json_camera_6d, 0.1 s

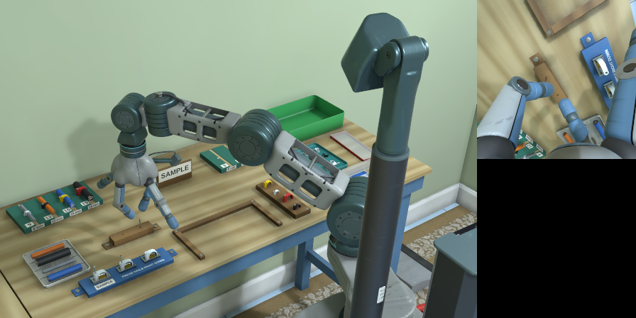R -244 119 1708, -3 85 52, -63 39 -67, 18, tips 0 -19 157, 124 0 138, 0 18 157, -124 0 138. Base. Camera 1091, 3 -85 -52
{"arm": {"position": [-0.244, 0.119, 1.708], "rotation": [0.773, 0.352, -0.529, -0.634, 0.390, -0.667], "gripper": 0.018, "thumb": [0.000, -0.019, 0.157], "index": [0.124, 0.000, 0.138], "middle": [0.000, 0.018, 0.157], "ring": [-0.124, 0.000, 0.138]}, "base": [0.000, 0.000, 0.000]}

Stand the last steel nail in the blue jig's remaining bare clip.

{"arm": {"position": [-0.242, 0.114, 1.728], "rotation": [0.641, 0.419, -0.643, -0.767, 0.322, -0.556], "gripper": 0.017, "thumb": [0.000, -0.019, 0.157], "index": [0.124, 0.000, 0.139], "middle": [0.000, 0.018, 0.157], "ring": [-0.124, 0.000, 0.138]}, "base": [0.000, 0.000, 0.000]}
